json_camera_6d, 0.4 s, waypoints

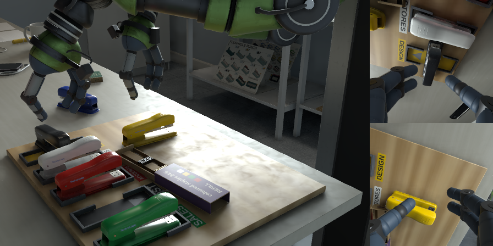R -92 -77 935, 1 91 40, 50 -36 79, 47, tips 0 -33 145, 12 31 147, -12 31 146. L -237 -28 794, -16 79 59, -68 35 -65, 41, tips 0 29 145, 12 -28 147, -12 -28 147. Camera 1160, -1 -92 -40
{"right": {"position": [-0.092, -0.077, 0.935], "rotation": [-0.866, -0.192, 0.463, 0.501, -0.356, 0.789], "gripper": 0.047, "thumb": [0.000, -0.033, 0.145], "index": [0.012, 0.031, 0.147], "middle": [-0.012, 0.031, 0.146]}, "left": {"position": [-0.237, -0.028, 0.794], "rotation": [0.719, 0.506, -0.477, -0.676, 0.348, -0.650], "gripper": 0.041, "thumb": [0.000, 0.029, 0.145], "index": [0.012, -0.028, 0.147], "middle": [-0.012, -0.028, 0.147]}}

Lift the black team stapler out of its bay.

{"right": {"position": [-0.092, -0.077, 0.935], "rotation": [-0.866, -0.192, 0.462, 0.501, -0.357, 0.789], "gripper": 0.047, "thumb": [0.000, -0.033, 0.145], "index": [0.012, 0.031, 0.147], "middle": [-0.012, 0.031, 0.146]}, "left": {"position": [-0.239, 0.025, 0.821], "rotation": [0.633, 0.552, -0.542, -0.760, 0.310, -0.572], "gripper": 0.041, "thumb": [0.000, 0.030, 0.145], "index": [0.012, -0.029, 0.147], "middle": [-0.012, -0.029, 0.147]}}
